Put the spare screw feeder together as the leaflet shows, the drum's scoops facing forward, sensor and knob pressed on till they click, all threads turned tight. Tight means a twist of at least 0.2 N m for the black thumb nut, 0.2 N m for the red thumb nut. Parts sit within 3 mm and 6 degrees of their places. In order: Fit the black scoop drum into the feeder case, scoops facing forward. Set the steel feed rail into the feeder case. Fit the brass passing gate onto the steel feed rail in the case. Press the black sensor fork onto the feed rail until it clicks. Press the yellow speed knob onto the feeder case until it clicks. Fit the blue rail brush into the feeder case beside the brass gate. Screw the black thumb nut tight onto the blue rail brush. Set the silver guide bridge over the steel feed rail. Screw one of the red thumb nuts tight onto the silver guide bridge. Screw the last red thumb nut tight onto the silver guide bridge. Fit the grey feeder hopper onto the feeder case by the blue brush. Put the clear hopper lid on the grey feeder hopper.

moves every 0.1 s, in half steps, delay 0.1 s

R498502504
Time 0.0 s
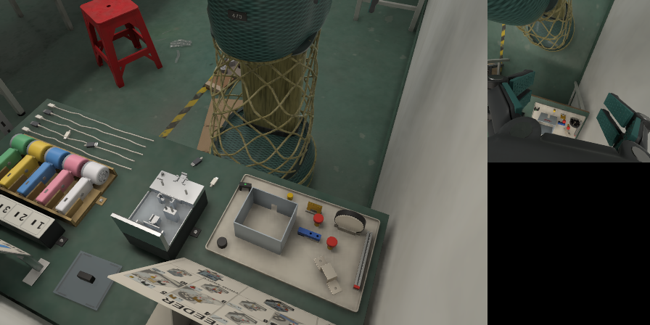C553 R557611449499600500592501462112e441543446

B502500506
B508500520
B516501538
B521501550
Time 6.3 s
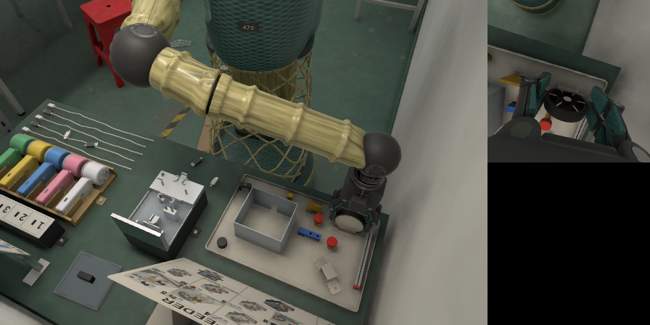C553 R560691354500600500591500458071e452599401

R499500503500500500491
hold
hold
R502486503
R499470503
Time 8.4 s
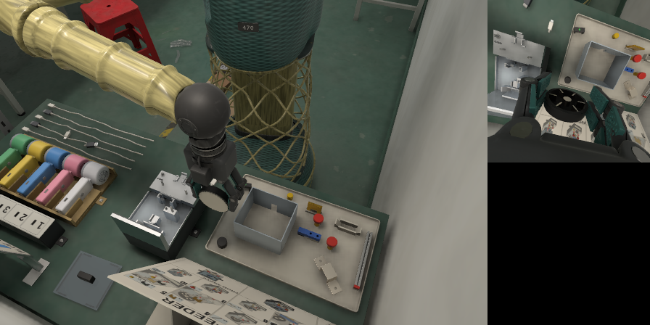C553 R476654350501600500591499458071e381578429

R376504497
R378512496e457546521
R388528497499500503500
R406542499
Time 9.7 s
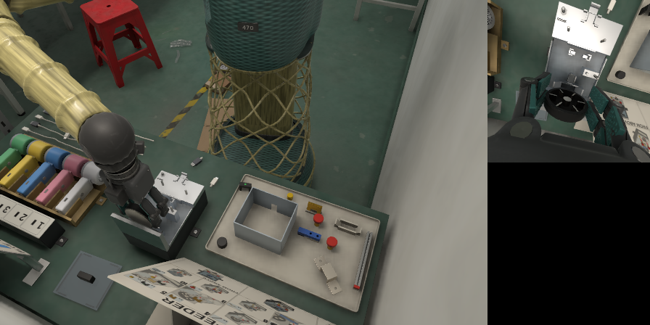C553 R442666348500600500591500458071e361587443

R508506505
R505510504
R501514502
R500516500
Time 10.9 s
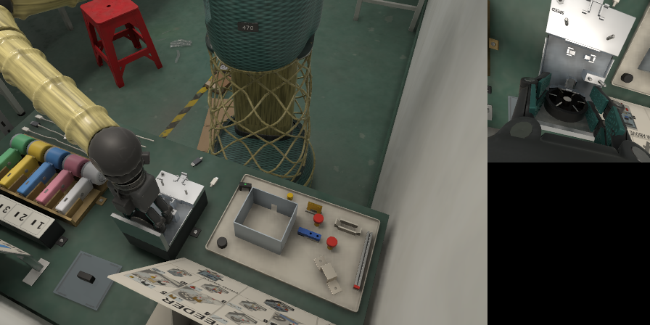C553 R442675348500600500591500458071e362591441

hold
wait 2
R501502502500500500510
hold
hold
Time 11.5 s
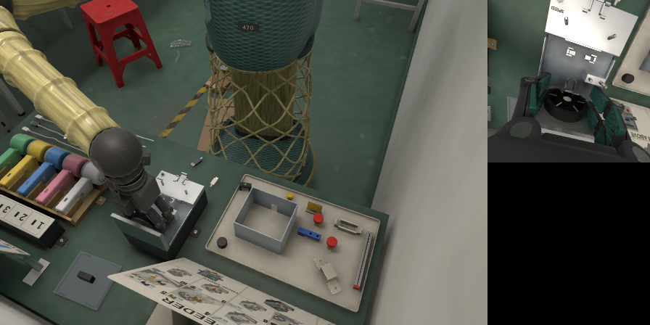C553 R442676348500600499591500458078e362591441

hold
hold
hold
R501488502
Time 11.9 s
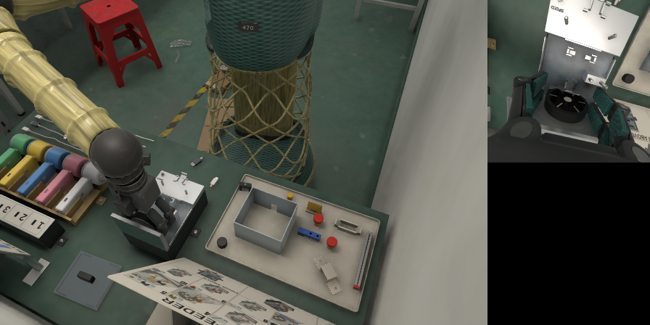C553 R442676348500600500591500458081e362591441

R501472502
R501446502
R504430502e522498479
R510432501
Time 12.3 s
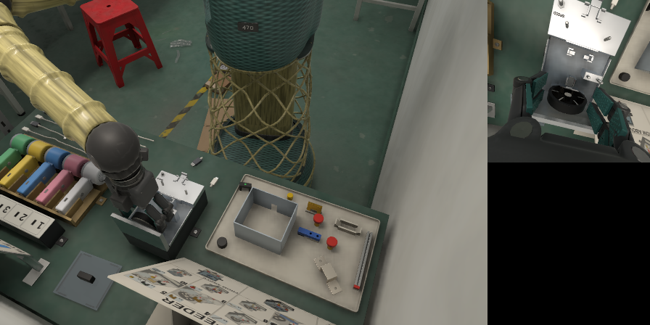C553 R442668348500600499591500458081e361587443

R522450497
R553472489499500498500
R587490484499500496460
R613502479499498496460
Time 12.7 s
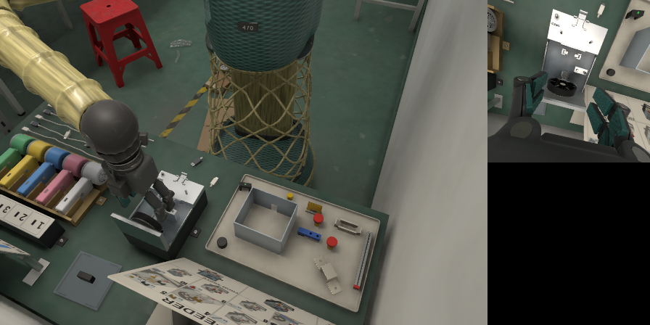C553 R450659346501600499591498458081e367584438

R625506476498498497460
R630510475498500497462
R628512476497500495500e605540415
R625516476497500495500
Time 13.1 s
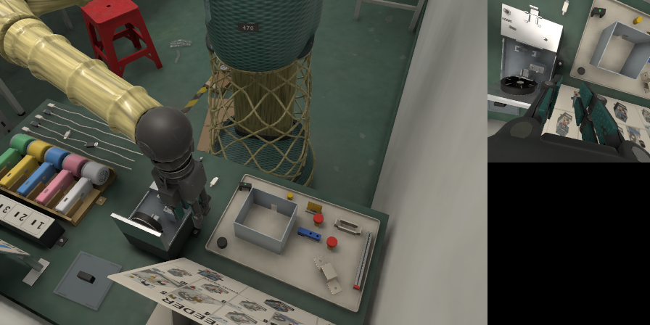C553 R476660341504600499591496458020e385584424

R625520476497500495500
R628522476497500495500
R626524478497500495500
R623524477497500495500
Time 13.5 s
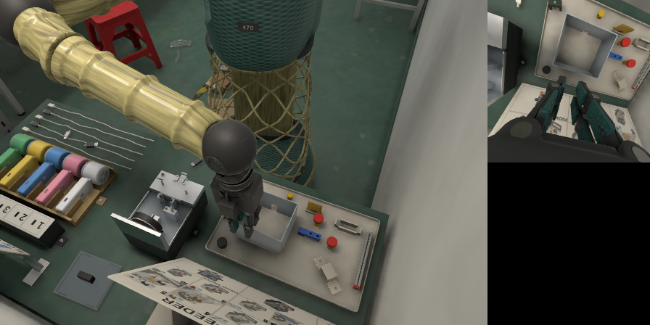C553 R503664336507600497591493459020e405587412

R623526477496500493500
R623530477
R623534477495500496500
R623538477495500496500
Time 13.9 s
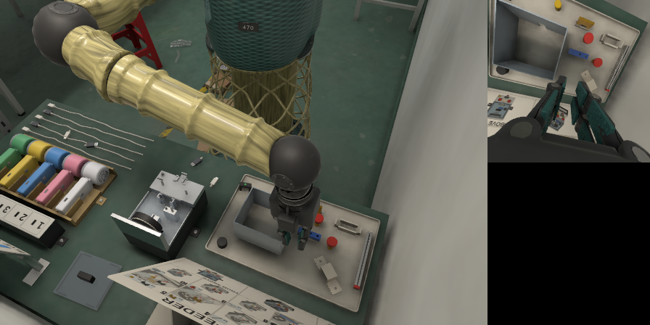C553 R529670331510599496591490459020e428592404

R617542479497500495500
R608550480497498495500
R595556481495500496500
R566550488495500496500
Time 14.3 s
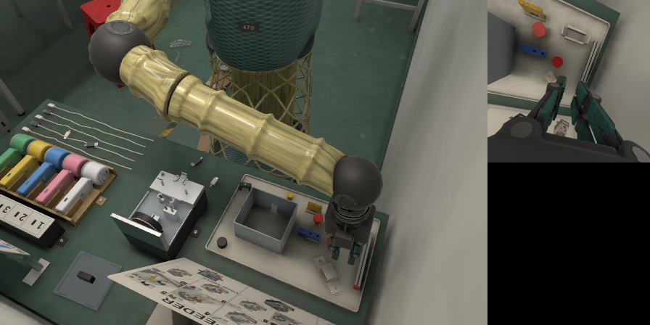C553 R554680326513599495591486460020e451601401

R533540495
R509520499
R498508501
R498500501
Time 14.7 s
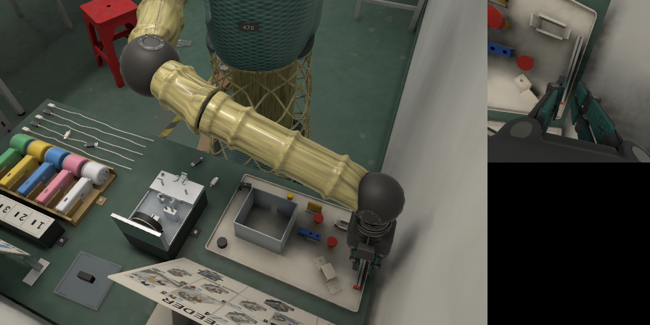C553 R561687325514599494590485460020e455604400

hold
R501502502
R499518503
R499536503
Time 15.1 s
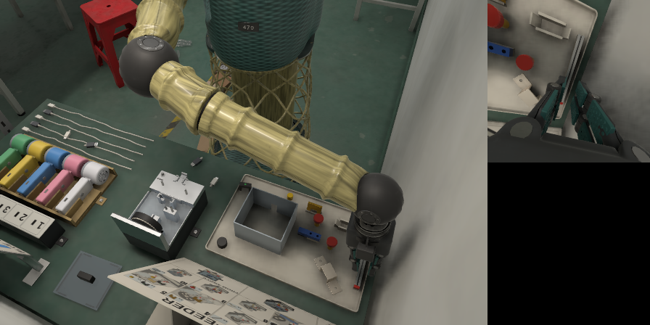C553 R561688325514599494590484460020e455605400

R501540502
R501532502
R499518503
hold
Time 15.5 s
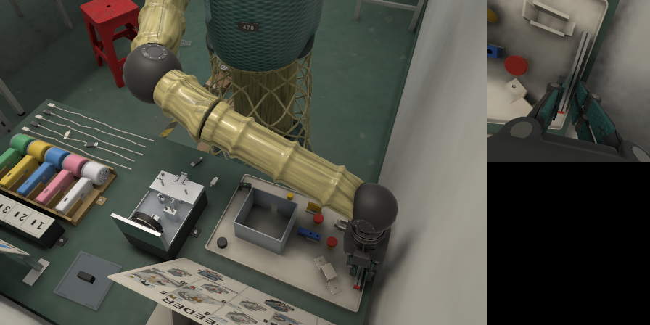C553 R561695325514599494590484460020e455609400

hold
R501498502500500500480
hold
hold
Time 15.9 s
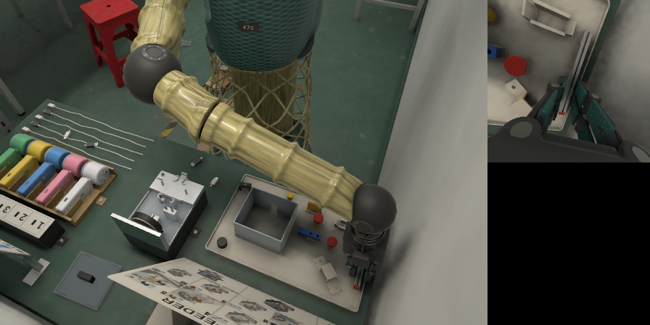C553 R561695324514599494590484460012e455609400

hold
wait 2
R498484504500502500500
R492464505500508500500
R471442514498526501500
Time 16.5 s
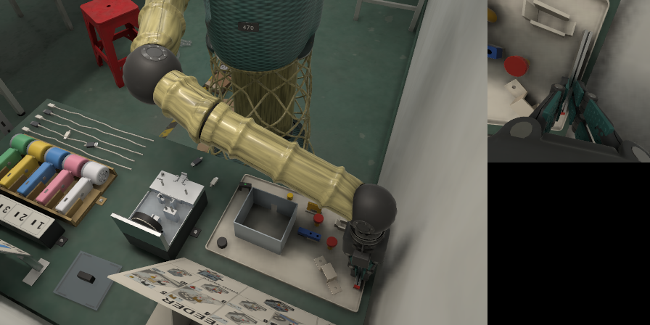C553 R560693325514599493590484459012e454607400

R445430526500546500500
R422424534500566500500
R407428541500578500500
R401434546502584499500
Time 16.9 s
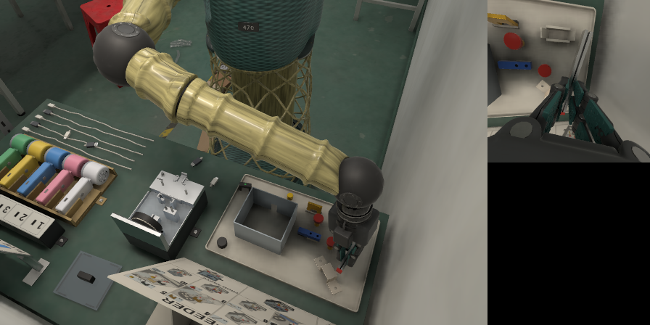C553 R547679330511599487567483428012e437591403

R399440547503588501500
R393444548503592501500
R390446550503596501500
R385450551503598501500
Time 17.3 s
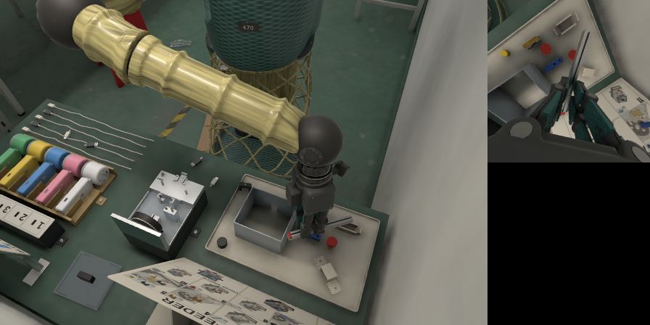C553 R524667340502599483509483402012e419574411

R383454552503600501500
R383460552501600502500
R383462555501600502500
R381468556503602501500
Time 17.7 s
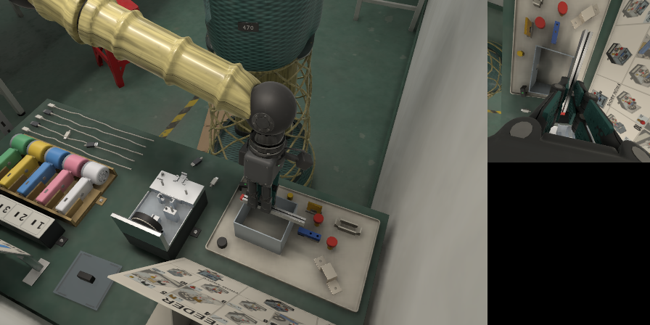C553 R499657350491599487441484421012e403561423

R380474557503604501500
R378484555501604502500
R380494557501604502500
R389514553500598500500e442522528
